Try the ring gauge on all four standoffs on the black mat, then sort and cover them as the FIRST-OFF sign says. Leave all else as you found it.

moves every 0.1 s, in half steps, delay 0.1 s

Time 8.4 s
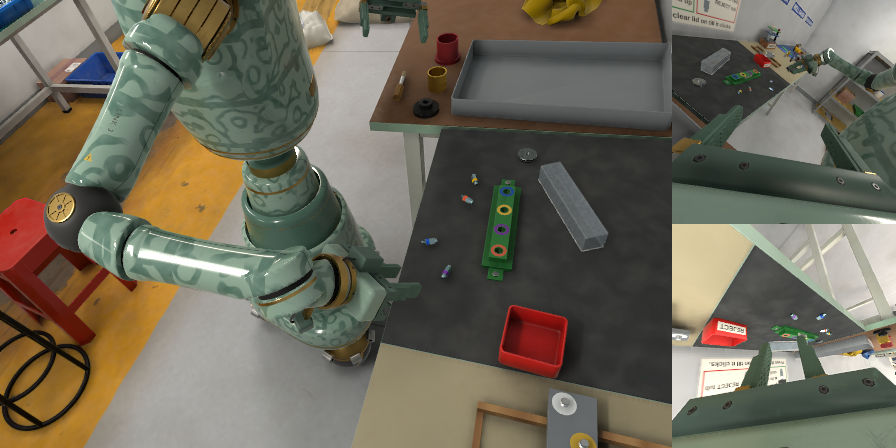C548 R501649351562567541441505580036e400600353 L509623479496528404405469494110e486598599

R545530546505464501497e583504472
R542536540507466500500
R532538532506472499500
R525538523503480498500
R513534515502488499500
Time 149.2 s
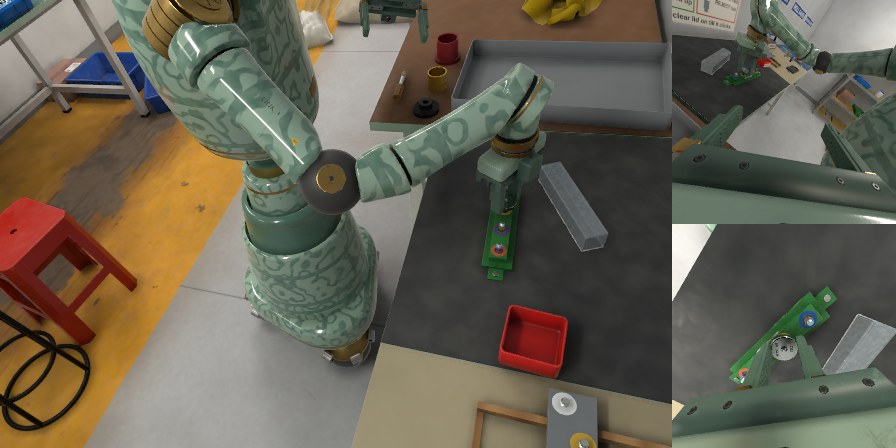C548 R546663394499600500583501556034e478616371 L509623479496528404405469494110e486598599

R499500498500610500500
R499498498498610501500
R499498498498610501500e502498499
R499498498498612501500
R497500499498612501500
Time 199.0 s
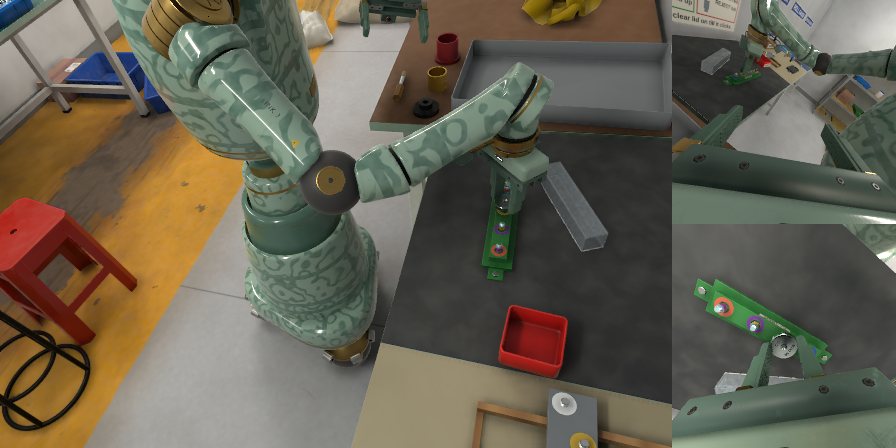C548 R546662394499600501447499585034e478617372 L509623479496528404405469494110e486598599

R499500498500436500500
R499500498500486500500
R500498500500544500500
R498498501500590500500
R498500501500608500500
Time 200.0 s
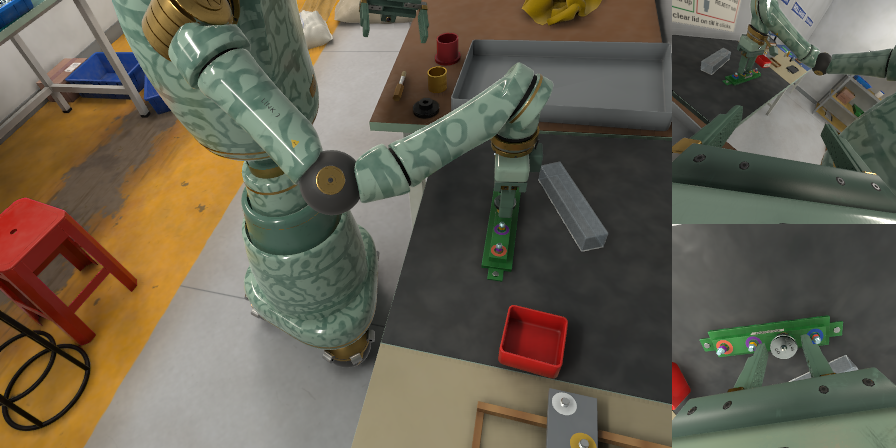C548 R546662393499600501532500595047e478617372 L509623479496528404405469494110e486598599

R500498500500612500500
R500498500498612501500
R497500499498610501500e500498500
R500500500500610500500
R500500500500612500500
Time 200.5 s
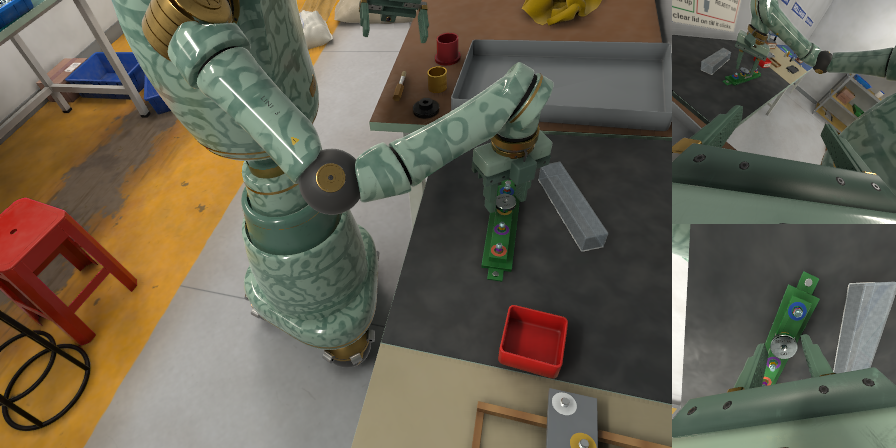C548 R546662393499600501598501520047e478615371 L509623479496528404405469494110e486598599

R499498498498612501500
R498498501498610501500
R498498501500610500500
R500500500500612500500e499500498
R500500500500612500500
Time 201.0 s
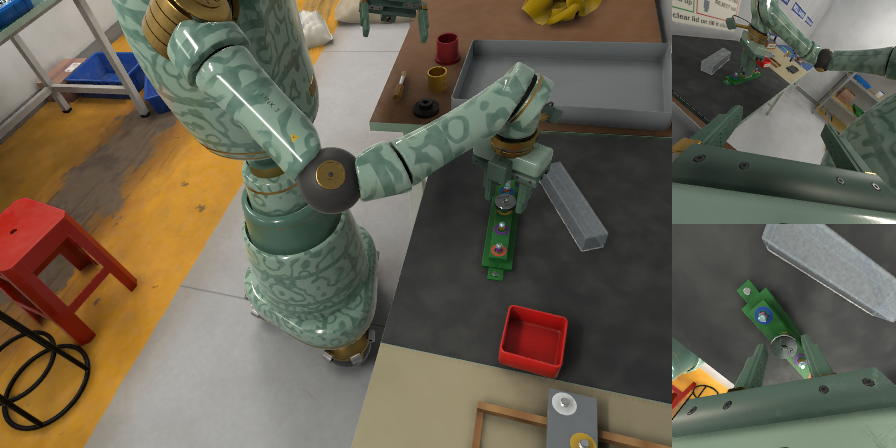C548 R546662393499600500567501425047e478613370 L509623479496528404405469494110e486598599

R498500501500610500500
R498498501500610500500
R500498500500612500500
R500498500498612501500e502498499
R500500500498612501500
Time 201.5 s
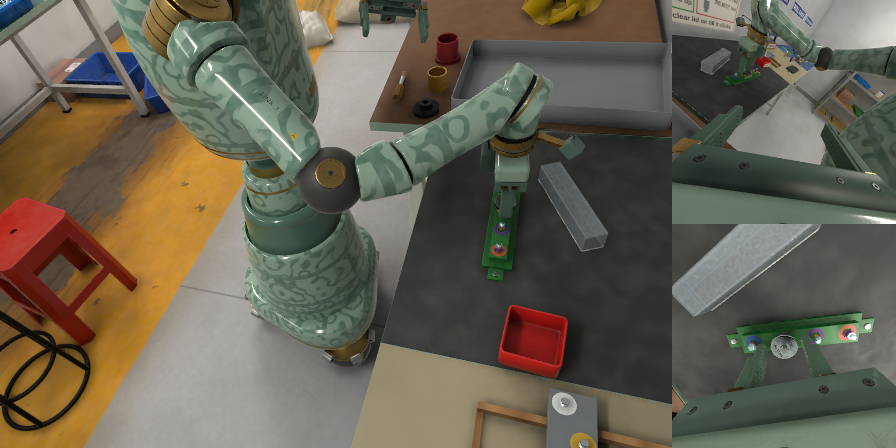C548 R546662393499600501469500405047e478612369 L509623479496528404405469494110e486598599

R498500501500612500500
R499498498500610500500
R499498498500610500500
R500500500500612500500
R498500501500604500500e500498500
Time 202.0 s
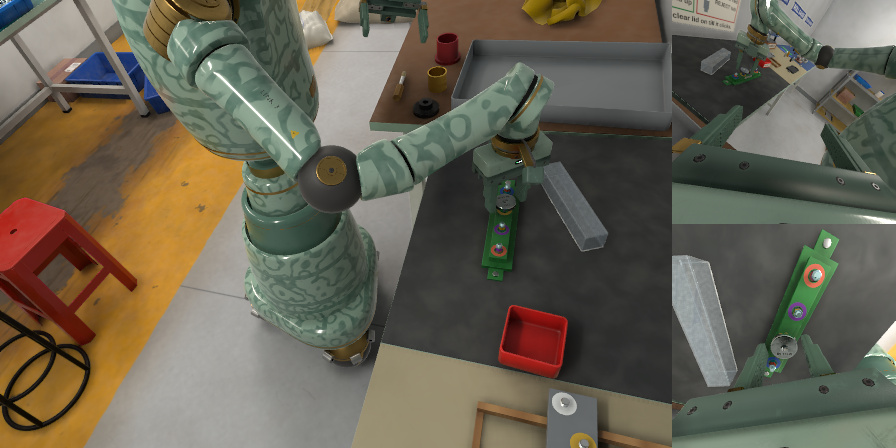C548 R546662393499600501402499479047e479611368 L509623479496528404405469494110e486598599

R498498501500564500500
R498498501500522500500
hold
hold
R500500500500498500478
R500498500500490500500
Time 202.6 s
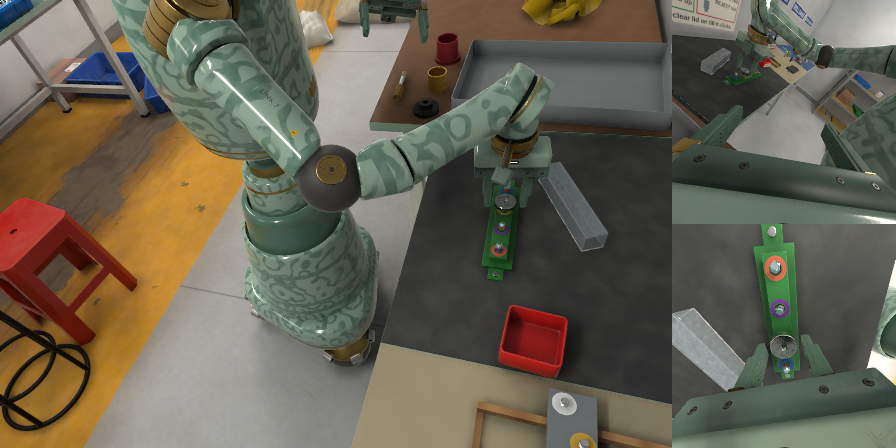C548 R546663394499600501402499518047e479611367 L509623479496528404405469494110e486598599

R500498500500452500500
R500498500500412500500
R500500500502392499500
R500498500502388499500
R500498500500388500500e497510506
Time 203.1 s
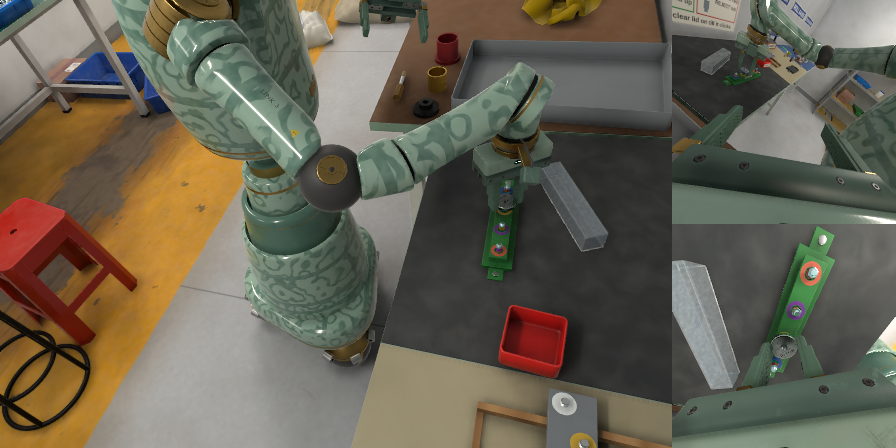C548 R546663393499600501407499464034e479611368 L509623479496528404405469494110e486598599

R500498500499390498500
R500500500502390499500
R500498500502388499500
R500498500500388500500
R498498501500390500500e499508505
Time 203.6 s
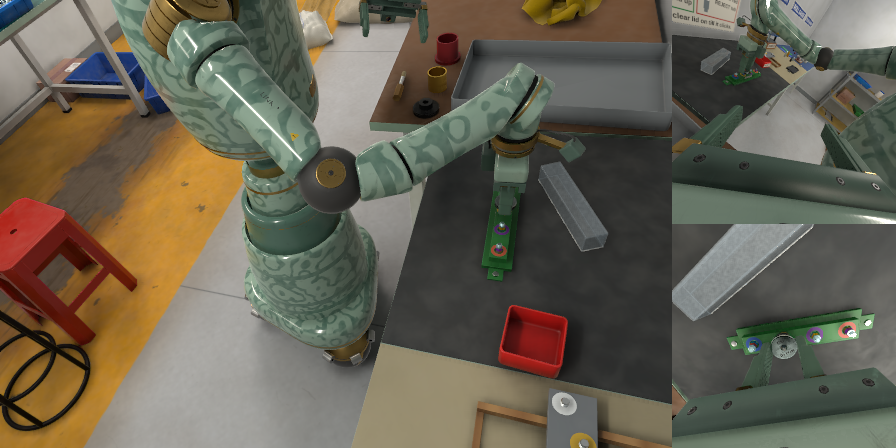C548 R546662393499600501485501401034e478613369 L509623479496528404405469494110e486598599

R498498501502390499500
R500500500502388499500
R498500501500388500500
R498498501500388500500
R498498501502390499500e500508507
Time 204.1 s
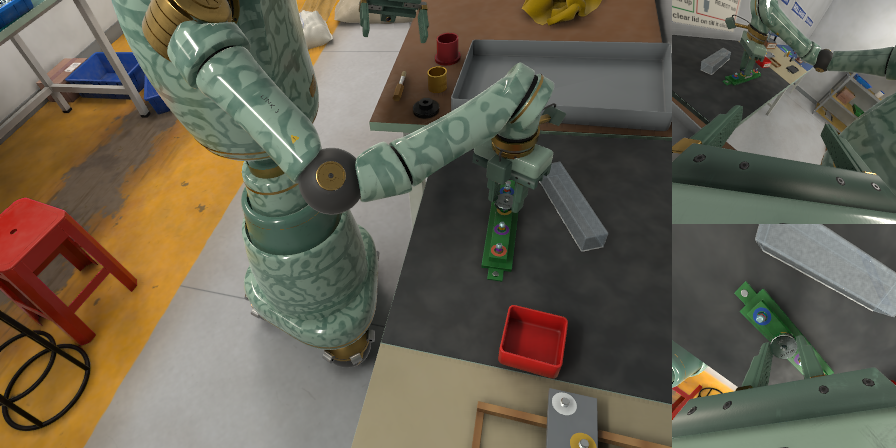C548 R546662393499600500578501437034e478614370 L509623479496528404405469494110e486598599

R498498501502390499500
R498498501500388500500
R498500501500388500500
R498500501501388502500
R498498501501390502500e500508507
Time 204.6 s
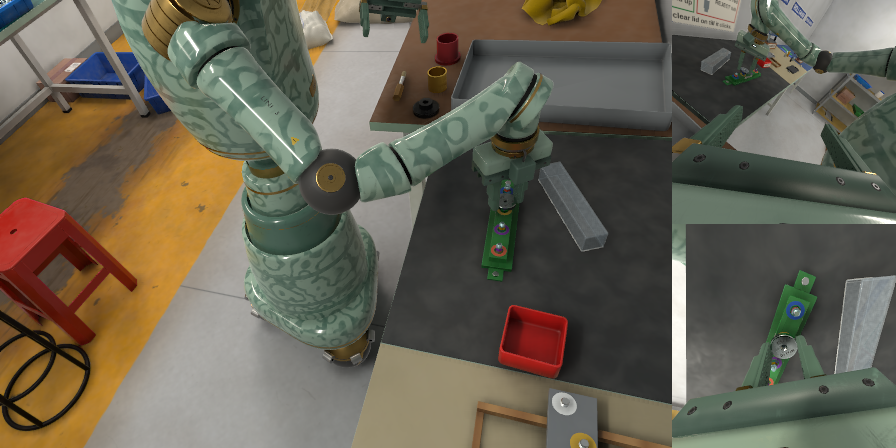C548 R546662393499600500593501536034e478615371 L510623479496528404405469494110e486598599

R498498501502390499500
R498498501502388499500
R497498499500388500500
R497498499500388500500
R498498501501390502500e500506507
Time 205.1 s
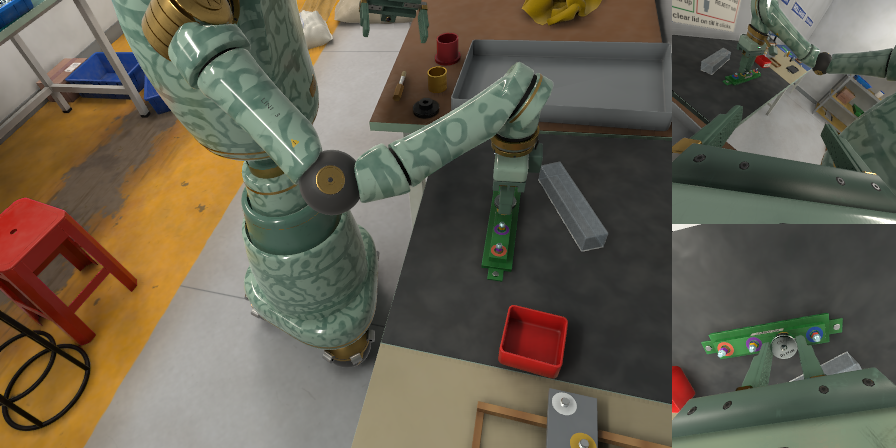C548 R546662393499600501526500596034e478617372 L509623479496528404405469494110e486598599

R498498501501390502500
R497498499500388500500
R499498498502396499513
R499498498500436500500
R498500501500486500500
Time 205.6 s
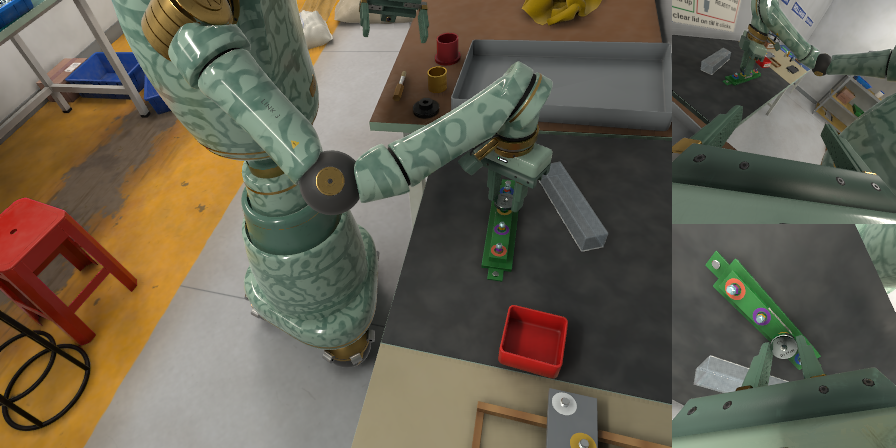C548 R546662393500600501424499565036e477618373 L509623479496528404405469494110e486598599

R498500501500544500500e500504504
R500500500501590502500
R500500500498608501500
R499498498498612501500
R498498501500612500500
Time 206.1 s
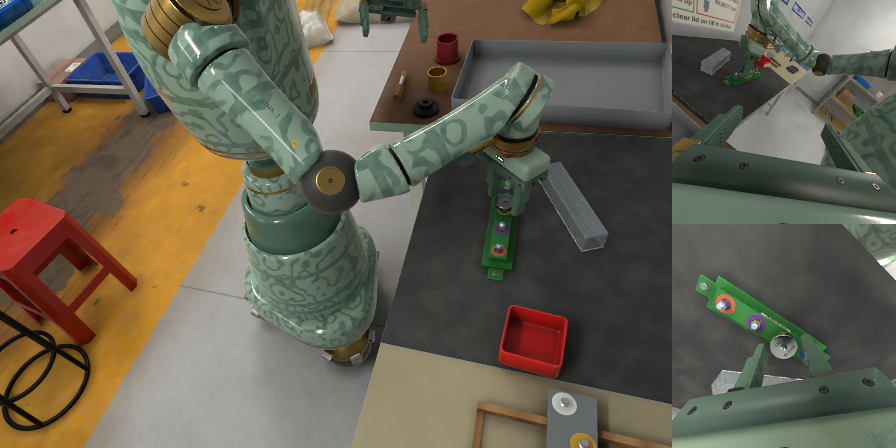C548 R546662393499600500460499592047e478617373 L509623479496528404405469494110e486598599

R500498500500612500500
R500500500498612501500e502500499
R500500500498610501500
R498498501500610500500
R500498500499610498500
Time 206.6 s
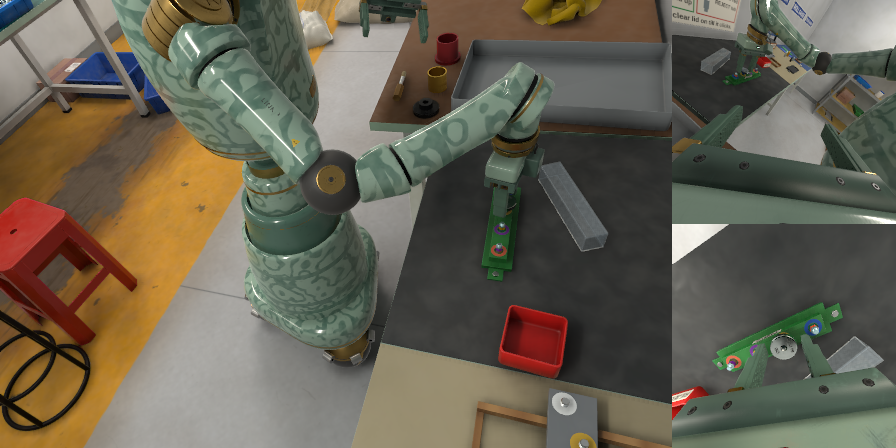C548 R546662394499600501560500580047e478616372 L509623479496528404405469494110e486598599

R497500499498612501500
R498500501498612501500e500498500
R500498500500610500500
R500498500500610500500
R500498500500612500500
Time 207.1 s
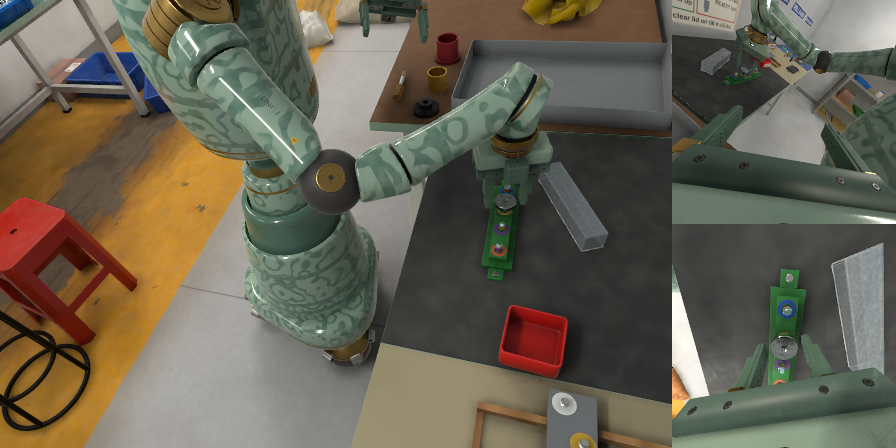C548 R546662394499600501599501489047e478615371 L509623479496528404405469494110e486598599

R500500500500612500500
R500500500500610500500
R498500501498610501500e500498500
R497498499498612501500
R498498501500612500500
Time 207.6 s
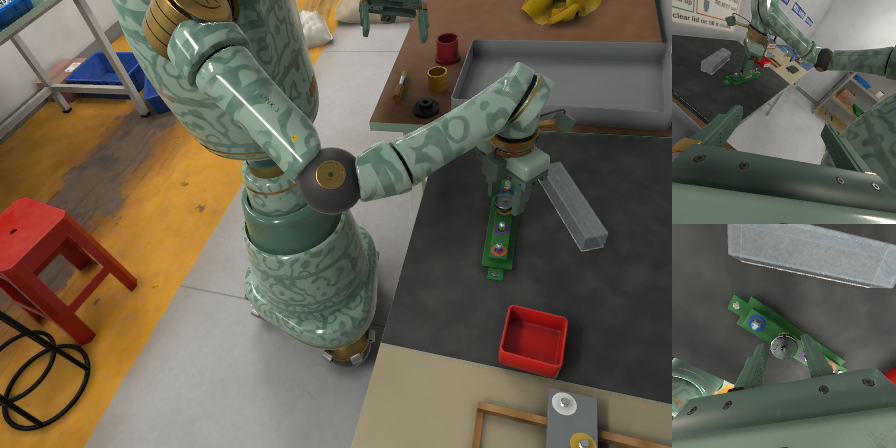C548 R546662393499600501550501414047e478613369 L509623479496528404405469494110e486598599

R500498500500612500500
R500500500500612500500
R500500500500612500500e499498498
R500498500500610500500
R498498501500610500500
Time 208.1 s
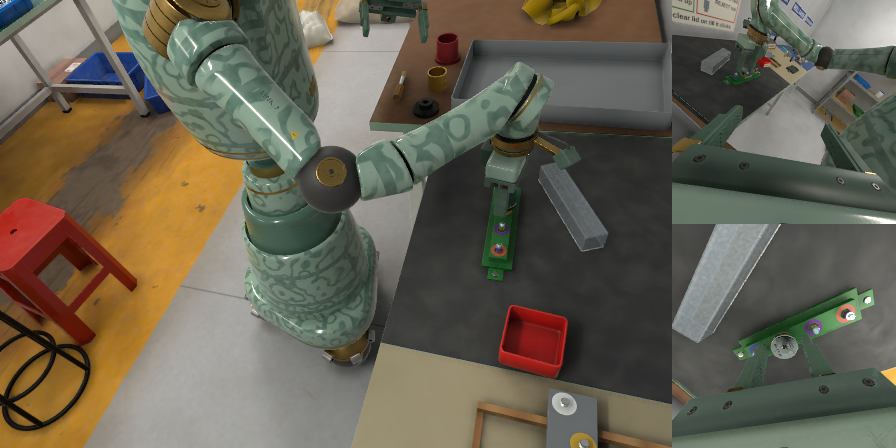C548 R546662393499600500441500419047e478612368 L509623479496528404405469494110e486598599

R497500499500610500500
R500500500500610500500
R500498500498604501500
R500498500500566500500
R500498500500524500500
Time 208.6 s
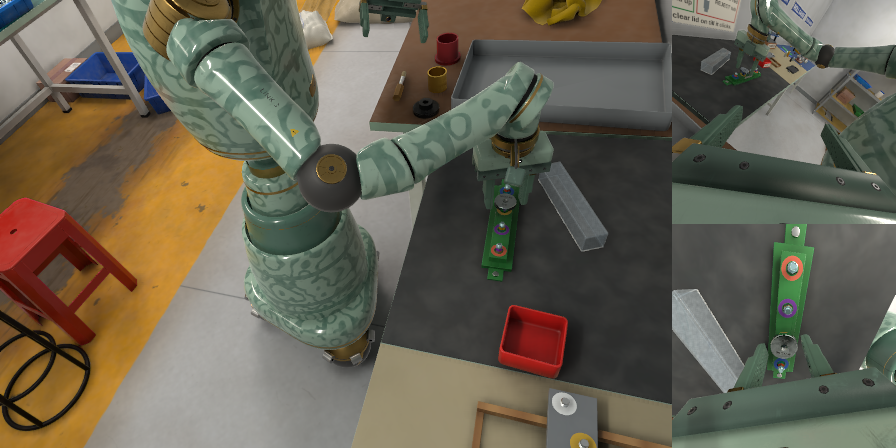C548 R546662393499600501400499498047e479610367 L509623479496528404405469494110e486598599

R498500501
R498500501
hold
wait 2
R497500499500500500478
R497500499500498500500
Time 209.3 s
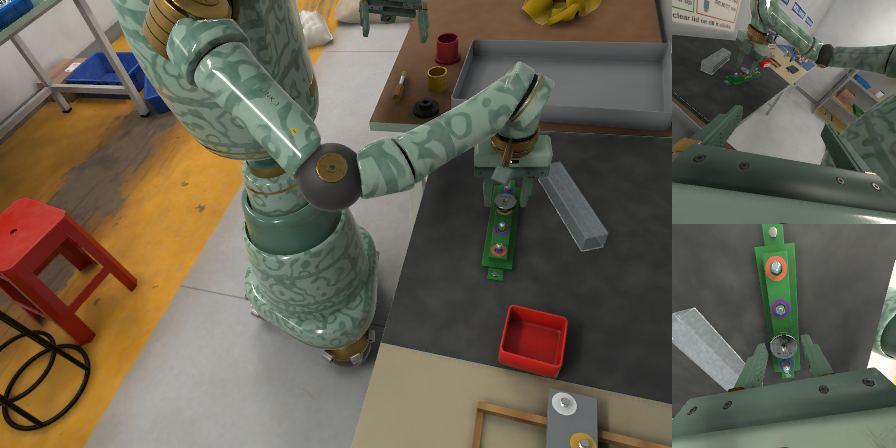C548 R546662393499600500402499518047e479610367 L509623479496528404405469494110e486598599

R500500500500490500500
R500500500500452500500e499510505
R500500500502412499500
R498500501502392499500
R498500501500388500500
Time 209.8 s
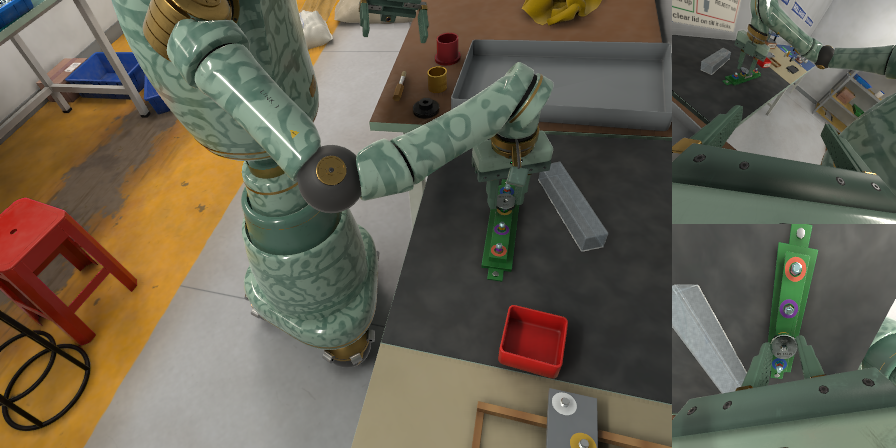C548 R546662393499600501401499484034e479611368 L509623479496528404405469494110e486598599

R498500501500390500500
R500500500500390500500e500508507
R500500500503388501500
R498500501501388502500
R498500501500388500500
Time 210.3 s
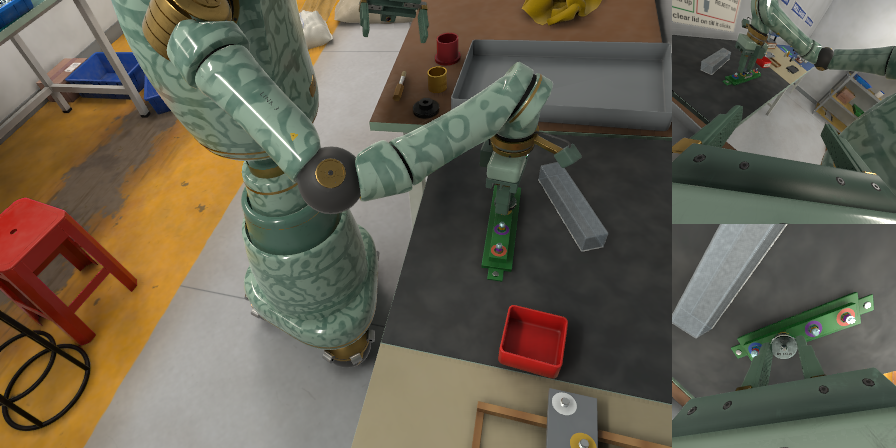C548 R546662393499600501465500407034e478612369 L509623479496528404405469494110e486598599

R498500501500388500500e499510505
R498500501502390499500
R498500501503390501500
R498500501501388502500
R498500501500388500500
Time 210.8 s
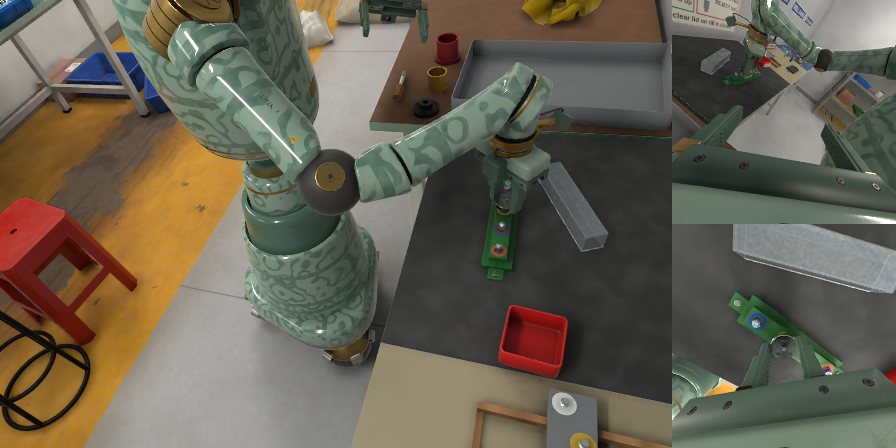C548 R546662393499600501563501422034e478614369 L509623479496528404405469494110e486598599

R498500501500388500500e498508508
R498498501500390500500
R498498501500388500500
R498498501501388502500
R497498499501390502500e499506505
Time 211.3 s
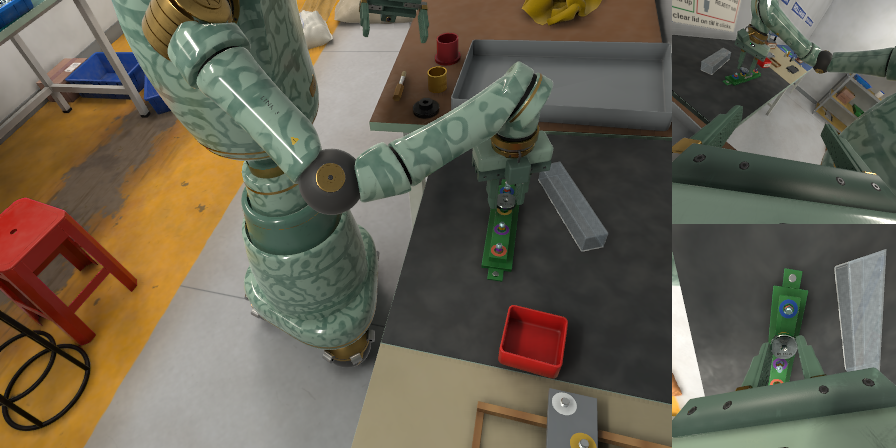C548 R546662393499600500599500516034e478615371 L509623479496528404405469494110e486598599

R497498499502390499500
R497496499502388499500
R500496500500388500500
R502498499500390500500e501506506
R500498500502390499500
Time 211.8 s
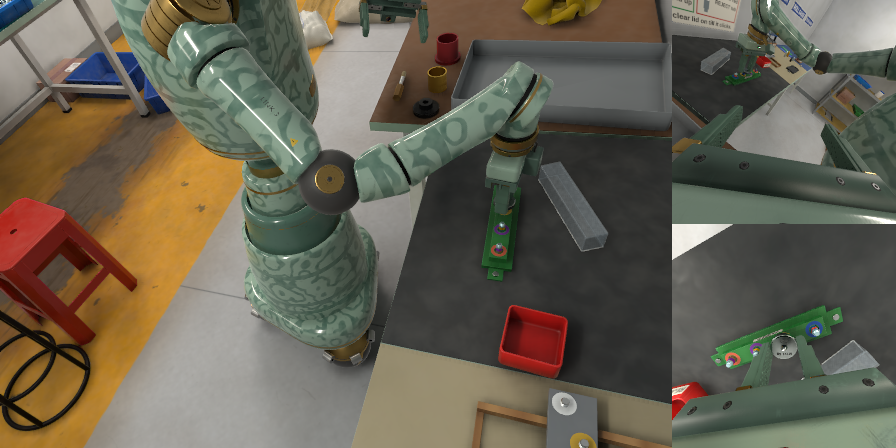C548 R546662393499600501546500589034e478616372 L509623479496528404405469494110e486598599

R498498501502388499500
R500498500500388500500
R500498500500390500500e500508507
R500498500502396499500
R498498501502436499500
